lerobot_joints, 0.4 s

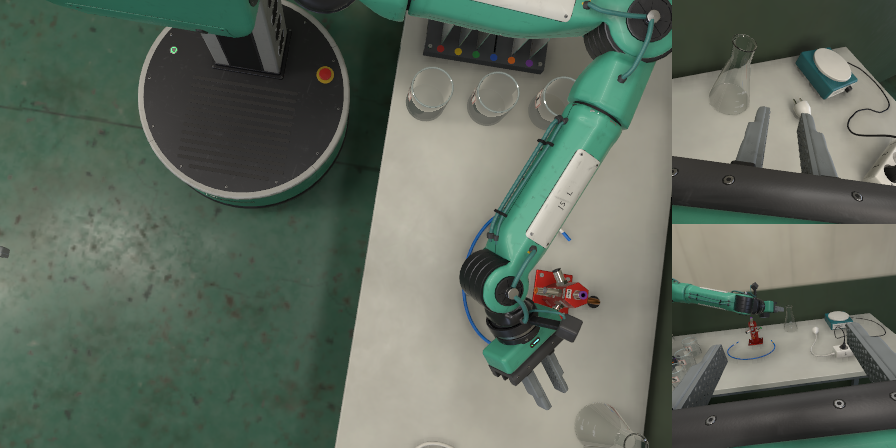R joints 59 29 -26 107 -73 61 -28, 565 -44 455, 8 99 -7, 99 -7 9, 110. L joints 52 90 -62 111 21 -62 -78, 578 660 197, 67 60 -44, 73 -64 23, 26. Torso joints 645. Camera 490 330 1169, -10 -1 -99, -17 99 0
{"right_j1.pos": 59.4, "right_j2.pos": 28.6, "right_j3.pos": -25.8, "right_j4.pos": 107.4, "right_j5.pos": -73.3, "right_j6.pos": 61.3, "right_j7.pos": -28.2, "right_grip.pos": 100, "left_j1.pos": 51.7, "left_j2.pos": 90.1, "left_j3.pos": -61.7, "left_j4.pos": 111.4, "left_j5.pos": 21.0, "left_j6.pos": -62.3, "left_j7.pos": -77.9, "left_grip.pos": 24, "t1.pos": 645.4}

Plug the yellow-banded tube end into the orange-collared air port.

{"right_j1.pos": 59.4, "right_j2.pos": 28.6, "right_j3.pos": -25.8, "right_j4.pos": 107.4, "right_j5.pos": -73.3, "right_j6.pos": 61.3, "right_j7.pos": -28.2, "right_grip.pos": 100, "left_j1.pos": 52.0, "left_j2.pos": 82.2, "left_j3.pos": -60.9, "left_j4.pos": 105.9, "left_j5.pos": 23.7, "left_j6.pos": -79.9, "left_j7.pos": -75.0, "left_grip.pos": 24, "t1.pos": 645.4}
